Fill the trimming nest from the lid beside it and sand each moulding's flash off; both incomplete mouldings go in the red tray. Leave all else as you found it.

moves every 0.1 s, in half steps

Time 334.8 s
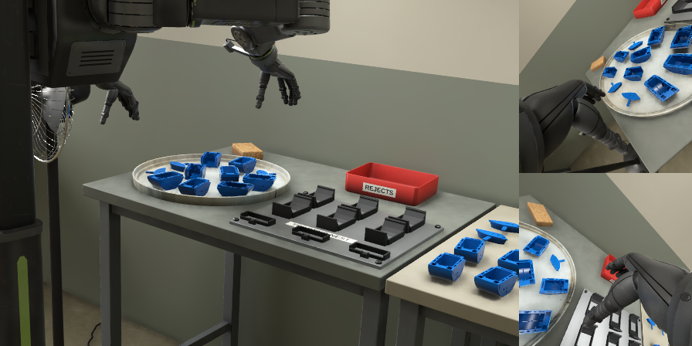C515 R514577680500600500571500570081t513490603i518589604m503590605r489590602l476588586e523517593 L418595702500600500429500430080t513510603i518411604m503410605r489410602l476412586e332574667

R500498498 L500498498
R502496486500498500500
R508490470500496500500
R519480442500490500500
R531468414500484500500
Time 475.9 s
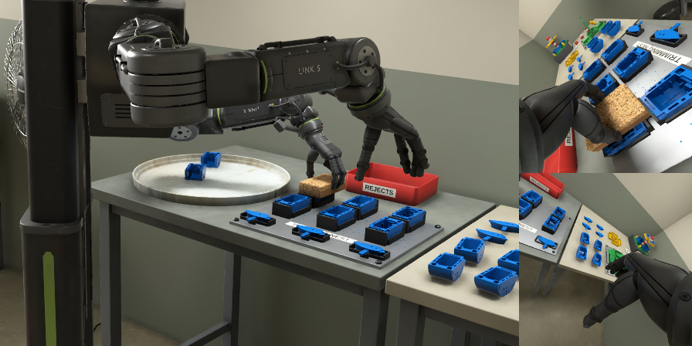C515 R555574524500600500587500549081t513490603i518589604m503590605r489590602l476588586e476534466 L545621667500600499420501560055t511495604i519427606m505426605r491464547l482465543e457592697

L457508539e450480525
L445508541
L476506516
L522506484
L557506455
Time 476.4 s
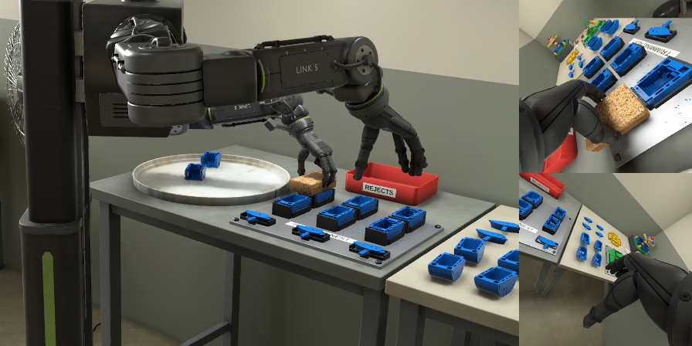C515 R554574524501600500587499549081t513490603i518589604m503590605r489590602l476588586e476534466 L540621671501600499420501560055t511495604i519427606m505427605r491464547l482465543e452590700

L563506451
L524506478
L474506516
L437506545
L431506551t506455486i499523497m500523494
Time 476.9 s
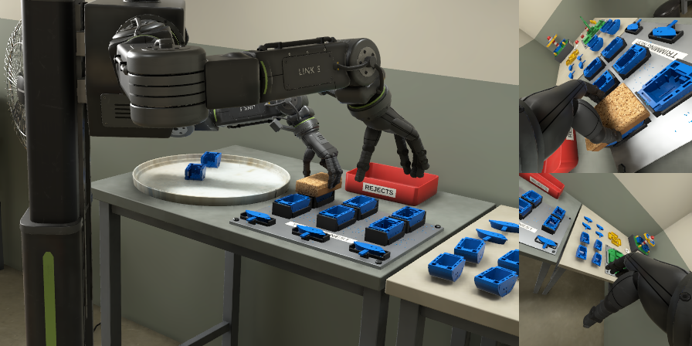C515 R555574523500600500587500549081t513490603i518589604m503590605r489590602l476588586e476534466 L542621670501600500420501560055t511494604i519427605m505426605r491464547l482465543e454591699

L470506518
L520506482
L557506453
L563506449
L524506478
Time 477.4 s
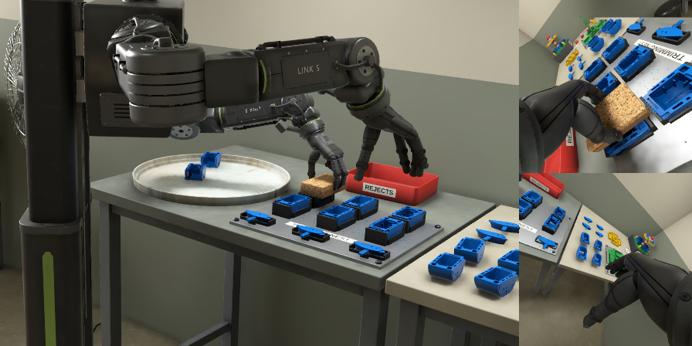C515 R555574524500600500587500549081t513490603i518589604m503590605r489590602l476588586e476534466 L547621666500600500420500560055t513495604i520427606m505427605r491464547l482465543e458591698

L474506516
L437506545
L431506551
L470506520
L516506486
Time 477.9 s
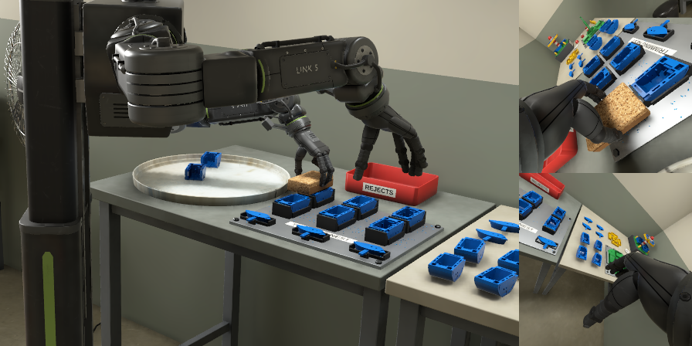C515 R554574524501600500587499549081t513490603i518589604m503590605r489590602l476588586e476534466 L539621672501600500420501560055t513495604i520427605m505427605r491464547l482465543e450589701

L532506472t503454487
L522506480
hold
hold
hold
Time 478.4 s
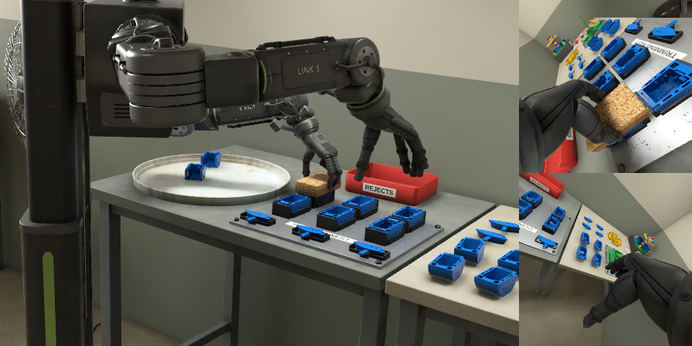C515 R554574524500600500587500549081t513490603i518589604m503590605r489590602l476588586e476534466 L543621669500600500420500560055t513495604i520427605m505427605r491464547l482465543e455590700

L498506500
hold
hold
L498494500
L498484502
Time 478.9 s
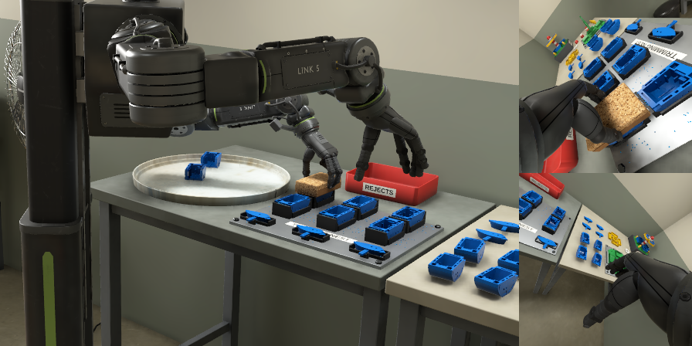C515 R554574524500600500587499549081t513490603i518589604m503590605r489590602l476588586e476534466 L543621669500600500420500560055t513495604i520427606m505427605r491464547l482465543e455590700

L494472514498496498500
L485466534498492498500
L469472568500484500500
L456482603500478500500
L446492625500472500500
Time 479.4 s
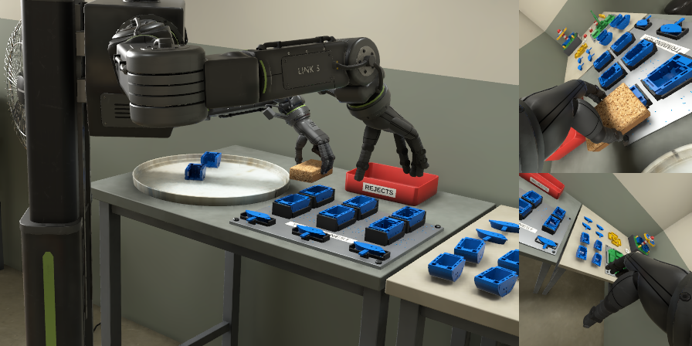C515 R555574524500600500587499549081t513490603i518589604m503590605r489590602l476588586e475534466 L538615682501600499414501552055t513495605i520427606m505427605r491464547l482465543e448586704

L444496635500468500500
L442500639502464500500
L444500641502462502500
L442500641502462502500
L442500639502462502500
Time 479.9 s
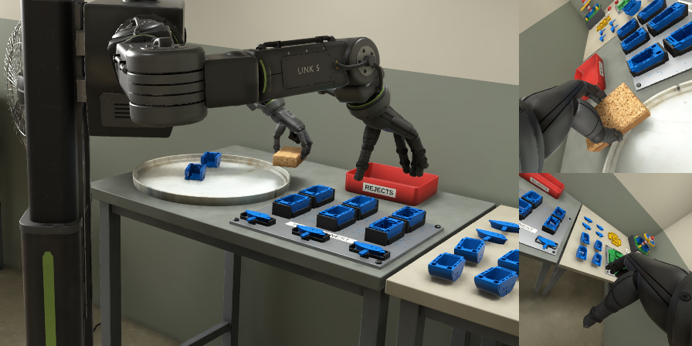C515 R555574524500600500587500549081t513490603i518589604m503590605r489590602l476588586e476534466 L526615713501600499404501527055t513495605i520427606m505427605r491464547l482465543e434582705

L442500639502460500500t503454486
L442500639502460500500
L442500639502460502500
L442500639502460502500
L442500639502460502500
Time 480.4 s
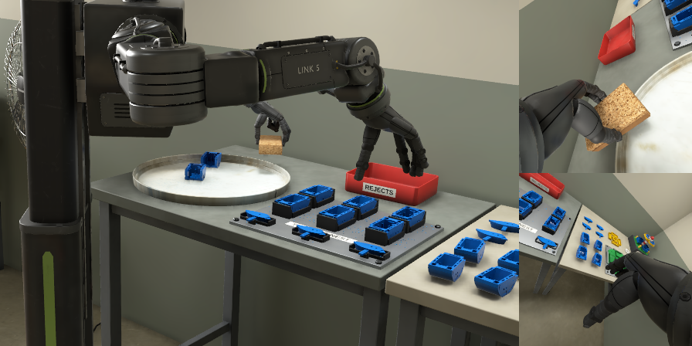C515 R555574524500600500587500549081t513490603i518589604m503590605r489590602l476588586e476534466 L514615744501600499400501497055t512495604i520427606m505427605r491464547l482465543e429580705

L442500639502462500500
L442500639502464500500
L444502637500466502500
L448512627502470502500
L454526609502474502500
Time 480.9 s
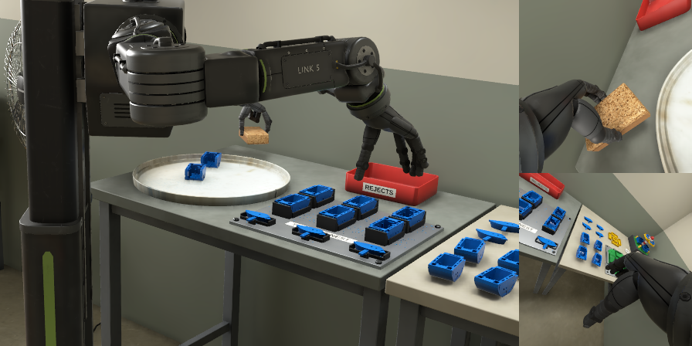C515 R555574524500600500587500549081t513490603i518589604m503590605r489590602l476588586e476534466 L502616773501600499404501472055t512495604i520427606m505427605r491464547l482465543e434575710

L467552574502482500500
L481572540
L490574514
L496560502t503464493i499517499m500518497
L498536500502500502500t501487500i500506500m500506500
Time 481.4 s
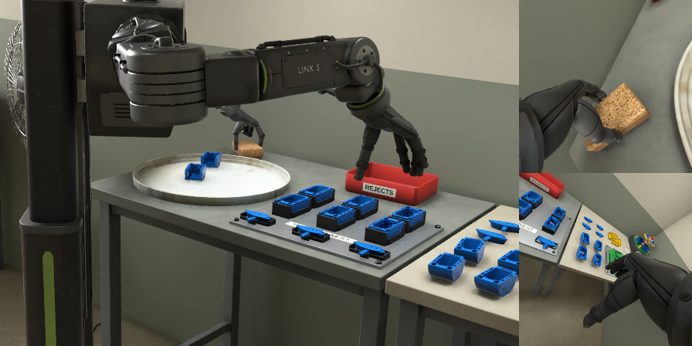C515 R555574524500600500587500549081t513490603i518589604m503590605r489590602l476588586e476534466 L499630781501600499406501467056t512495604i520427606m505426605r491464547l482465543e441575711

Lt500501500i500499500m500499500
Lt500501500i500499500
Lt500501500i500498500m500498500
Lt500501500i500498500m500498500
Lt500504499i500494500m500495500r500501501l500500501
Lt501509499i499492500m500490500l501502502
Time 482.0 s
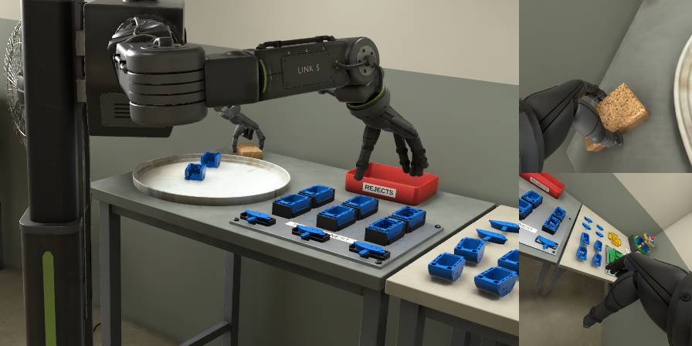C515 R554574524500600500587500549081t513490603i518589604m503590605r489590602l476588586e476534466 L499631781500600500406500467064t511499604i520422606m505422606r491464547l482465543e442576711

Lt501506500i500493500m500493500r500502505l500501504
Lt501502501i500497500m500498500r500501504l500501503
Lt500498501i500501500m500503500
Li500503500r500500502l500500501
Lt500498500i500503500l501500501
Lr500500502l501500501
Lr500500502l500500501
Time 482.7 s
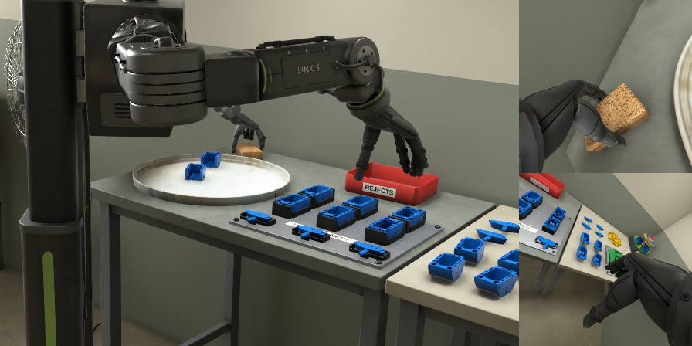C515 R555574524500600500587500549081t513490603i518589604m503590605r489590602l476588586e476534466 L499631781500600500406500467071t512502605i520419606m505419606r492466554l482467548e442576711

Ll500500501
Lr500500502l500500501
Ll500500501
L498498498
Ll501500501
hold
L498498498
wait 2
L498478498t500495500i500504500m500504500
L498458496
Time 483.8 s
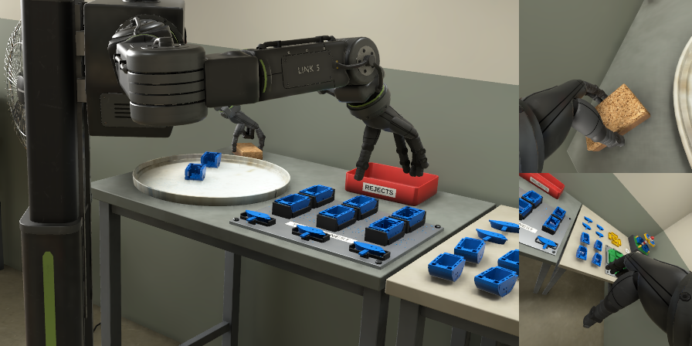C515 R555574524500600500587500549081t513490603i518589604m503590605r489590602l476588586e476534466 L499630781500600500406500467066t512500605i520422606m505421606r492466556l482467550e442575711

L492444488500504500500t500496500m500504500
L482446474500508500500t500499500m500500499
L465458449500518500500t500490500i500504500m500505499r500500499
L447472423500530500500t500498500i500501500m500502500r500501500
L433486403500540500500t500494500i500502500m500504500r500500499
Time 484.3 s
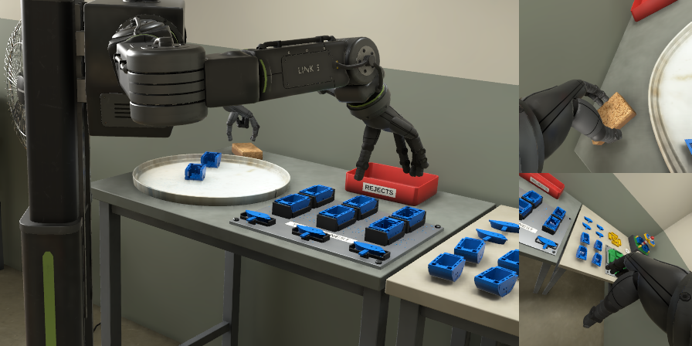C515 R555574524500600500587500549081t513490603i518589604m503590605r489590602l476588586e476534466 L493620771500600501402500479055t512493605i520425606m505425605r492466555l482467550e430575709

L424494393500546500500t500504500m500500501r500500501e395500456
L422500389498548500500t500503500e397486458
L426502393498546500500m500499500e407484455
L439502411498536500500e433496457
L455500435498526500500r500500499
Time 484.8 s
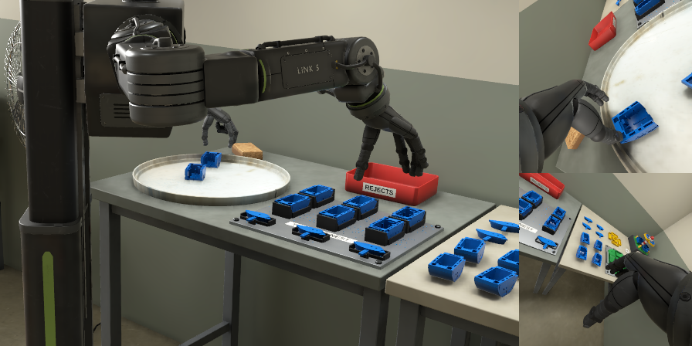C515 R554574524500600500587500549081t513490603i518589604m503590605r489590602l476588586e476534466 L478620751500600501400500508057t512495605i520426606m505425605r492466556l482467550e409575698

L473500462
hold
L496502496498502500500
hold
hold
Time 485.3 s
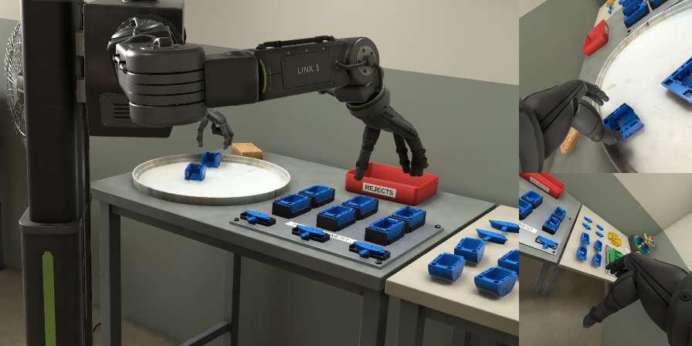C515 R554574524500600500587500549081t513490603i518589604m503590605r489590602l476588586e476534466 L475620746500600500401500515057t512496605i520426606m505425605r492466555l482467550e406575695

hold
hold
L494512500
L492524502t500498500i500501500m500503500
L492536502t500496500i500503500m500505500
L496538500m500505500
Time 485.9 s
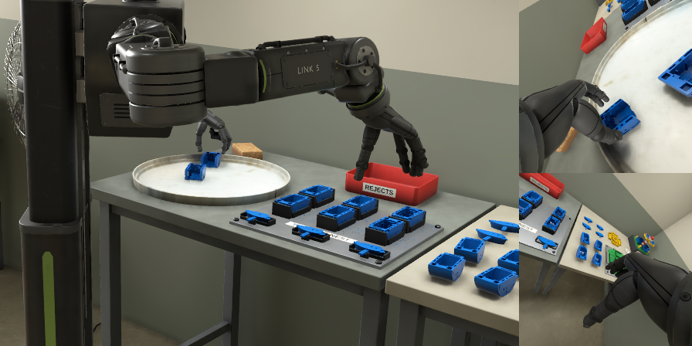C515 R554574524500600500587500549081t513490603i518589604m503590605r489590602l476588586e476534466 L474625746500600500401500515052t512493605i520428606m505429605r492466555l482467550e406576695

L498534500t500496500i500504500m500505500
L498526500t500496500i500504500m500505500
L498514500i500504500m500505500
Lt500496500i500504500m500505500
Lt500501500i500505500m501500500
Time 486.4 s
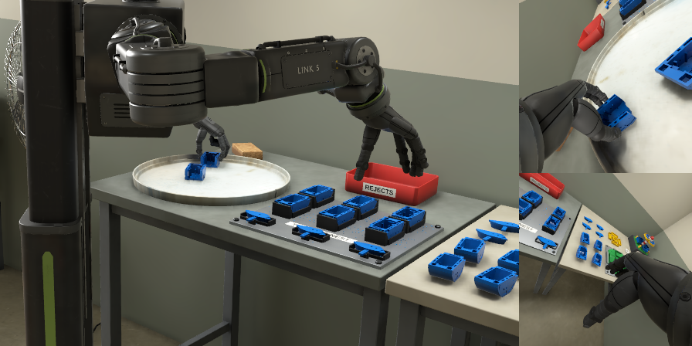C515 R554574524500600500587500549081t513490603i518589604m503590605r489590602l476588586e476534466 L474629746500600500401500515044t513490605i520433606m505434605r492466555l482467550e407578695

Li500505500m500499500
Lt500497500i500501500m500502500
Lt501489499i500502499m500505499r500500499l500500499
Lt501483498i499505499m500508498r500500497l500500498
Lt501483498i499507499
Li499508499m499509498l501500498
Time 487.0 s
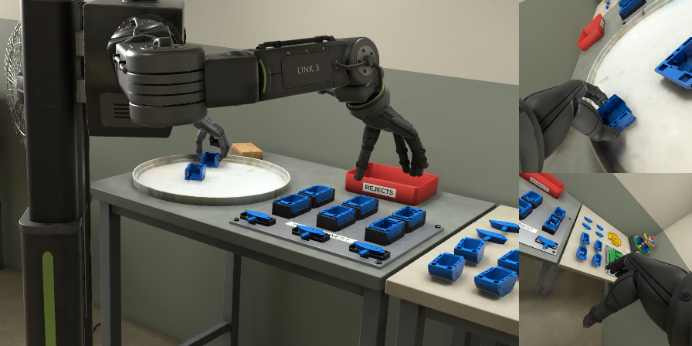C515 R554574524500600500587500549081t513490603i518589604m503590605r489590602l476588586e476534466 L474629746500600500401500515041t513489605i520435605m506435605r492466553l482467548e407578694

L500496500r500500498l501500498
L500478500r500500498
L500456498t501484497m500509498r500500498l500500498
L506432496
L520424490r500500498l500500498
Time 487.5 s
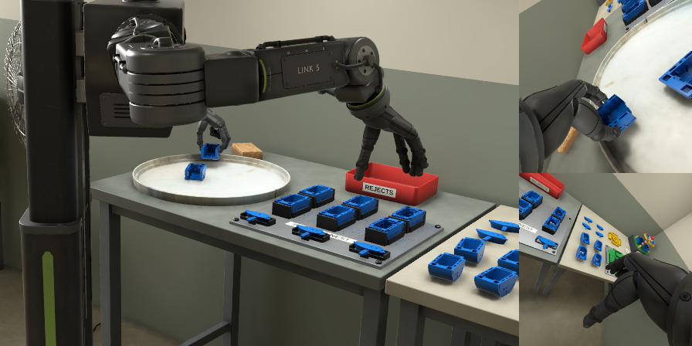C515 R554574524500600500587500549081t513490603i518589604m503590605r489590602l476588586e476534466 L475621746500600500401500515041t513489604i520435605m505435605r492467550l482467545e406576695

L554436475
L585458463500498500500
L613478450t500484498i500508499r500499499l500499499
L627490446
L631498442500498498500
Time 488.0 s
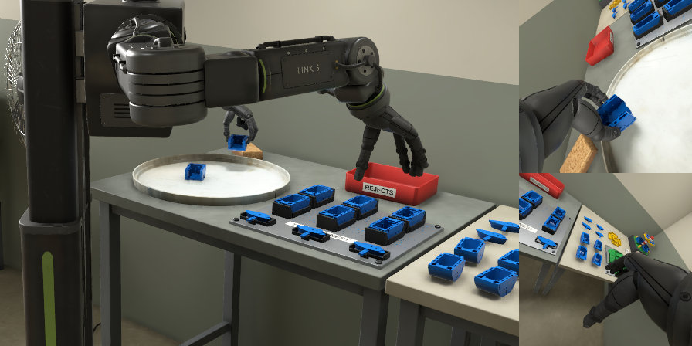C515 R554574524500600500587500549081t513490603i518589604m503590605r489590602l476588586e476534466 L493614738499600500401499514041t512489604i520435605m505435605r492466548l482466544e411573701

L633500442
L633498442500498498500r500499499l500499499
L633498442500498498500
L633498442500498498500
L633498440500498498500
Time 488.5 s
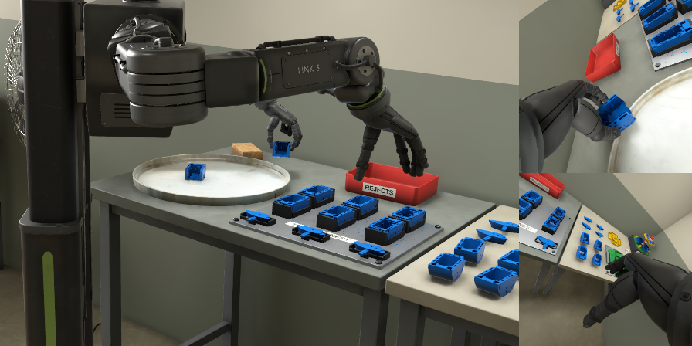C515 R555574524500600500587500549081t513490603i518589604m503590605r489590602l476588586e476534466 L526614724499600500401499512041t512489604i520435605m505435605r492465547l482465543e429570711

L631498442500496498500r499499499
L629498444e618516506
L629498448500496498500e626562472
L633498444e635584446
L637496438500498498500e643570436
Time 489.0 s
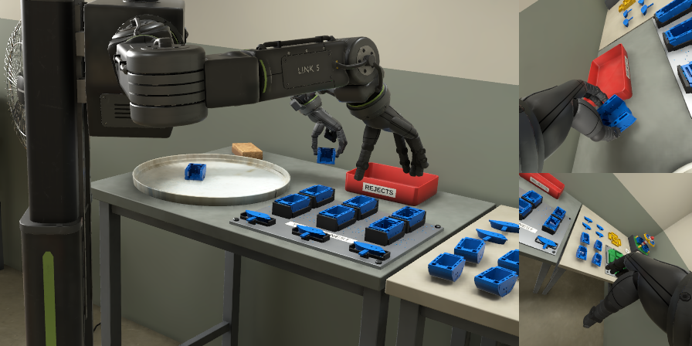C515 R555574524500600500587500549081t513490603i518589604m503590605r489590602l476588586e476534466 L555614712499600500400499510041t512489604i520435605m505435605r491464547l482465543e455575711

L637496436
L637496436
L635496438502498498500
L631496440
L625496444502498498500
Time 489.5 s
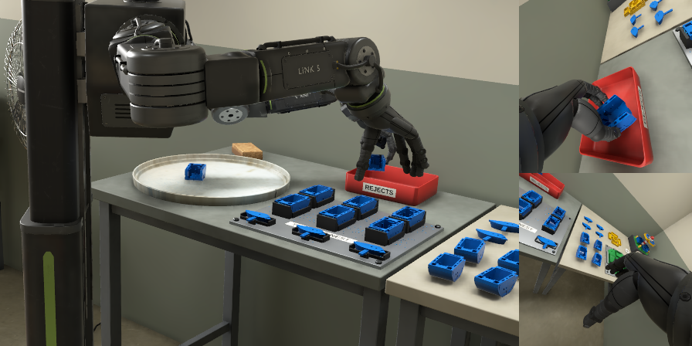C515 R555574524500600500587500549081t513490603i518589604m503590605r489590602l476588586e475534466 L585614699499600500400499508041t512489604i520435605m505435605r491464547l482465543e486580697

L603498452
L577498463
L542498477
hold
hold
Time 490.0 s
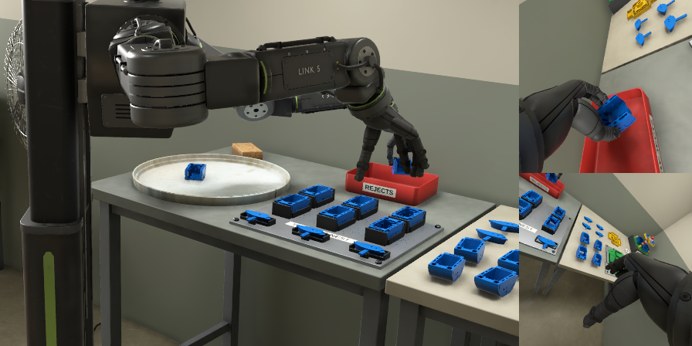C515 R555574524500600500587500549081t513490603i518589604m503590605r489590602l476588586e475534466 L598614693500600500400500508041t512489604i520435605m505435605r491464547l482465543e501575687

hold
hold
hold
Lt502483498
hold
L498500502
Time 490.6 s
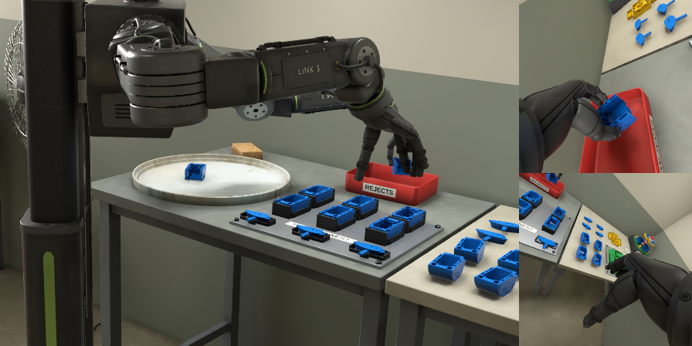C515 R555574524500600500587500549081t513490603i518589604m503590605r489590602l476588586e475534466 L598614693500600500400500508041t513489605i520435605m505436605r491464547l482465543e501575686

hold
hold
hold
L498516500
L498534500
L498558500
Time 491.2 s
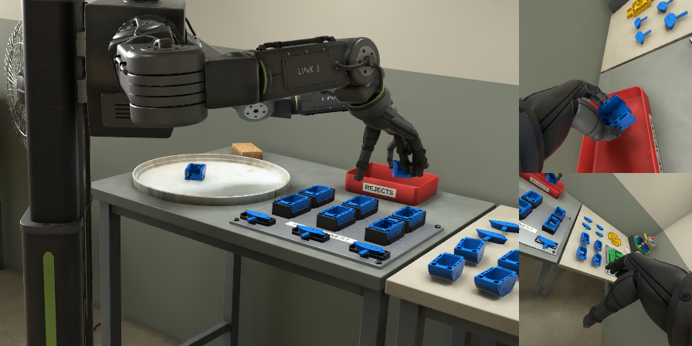C515 R555574524500600500587500549081t513490603i518589604m503590605r489590602l476588586e475534466 L598616693500600500400500508041t513489605i520435605m505436605r491464547l482465543e501576686

L496568502
L496562500
L496544500t500487498i499506499m500506498
L498522500t500496500i500502500m500502500
L498508500t500501500i500499500m500499500
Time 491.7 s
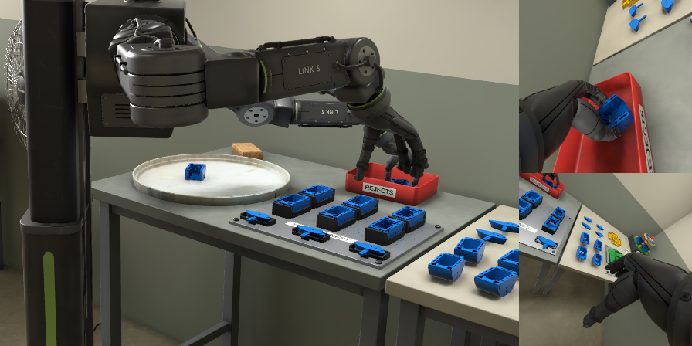C515 R555574524500600500587500549081t513490603i518589604m503590605r489590602l476588586e475534466 L598629693500600500400500508042t513490605i520435605m505435605r491464547l482465543e502577683

Lt500501500i500499500m500499500
Lt500501500i500498500m500498500
Lt500502500i500497500m500498500
Lt500505500i500494500m500494500r500501501l500500501
Lt500503500m500494500
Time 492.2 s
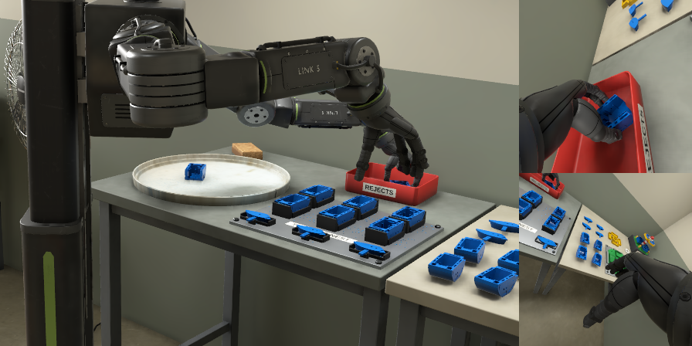C515 R555574524500600500587500549081t513490603i518589604m503590605r489590602l476588586e475534466 L598629693500600500400500508052t513494605i520429605m505430606r491465547l482465543e502577683

Lr500501505l501502504
Lr500501504l501503504
Ll500501504
Lt500499500r500501503l500500503
hold
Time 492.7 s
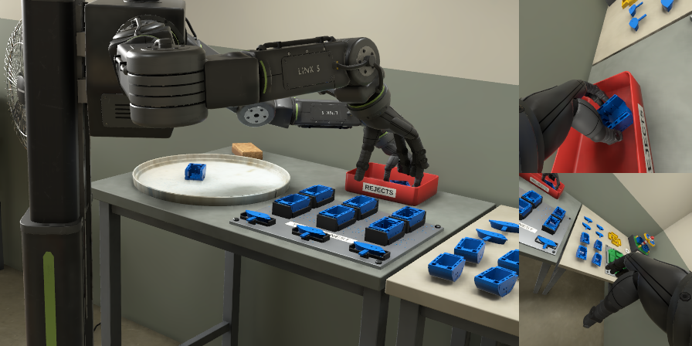C515 R555574524500600500587500549081t513490603i518589604m503590605r489590602l476588586e475534466 L598629693500600500400500508054t513494605i520428605m505427606r491466553l482467548e502577683

hold
L496476500t500502500i500498500m500498500r500500502l500500501
L492454502
L466442506
L434448511
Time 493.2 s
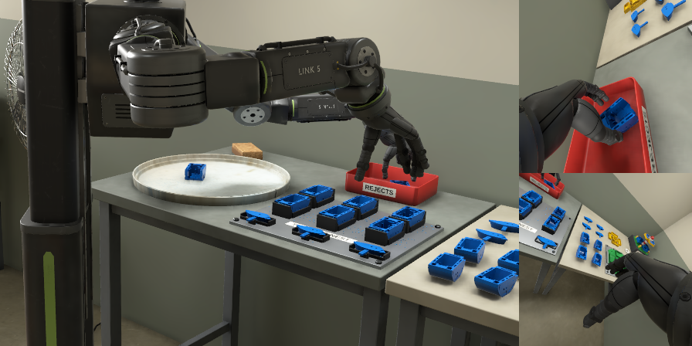C515 R555574524500600500587500549081t513490603i518589604m503590605r489590602l476588586e475534466 L595622694500600501400500508057t513496605i520426605m505425606r491467555l482467550e500578686

L396466516498500500500e401544555
L368482520e381558544
L352494522e368562530
L346498524e364554522
L346500524e362538518
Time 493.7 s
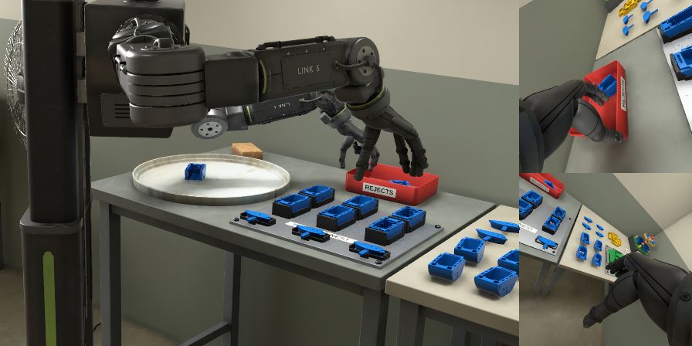C515 R554574524500600500587500549081t513490603i518589604m503590605r489590602l476588586e475534466 L566618698501600500400501508058t513496605i520426605m505425605r491467555l482467550e473590695

L346500524e360522518
L346500524500502502500
L346500524
L346500524
L348500522
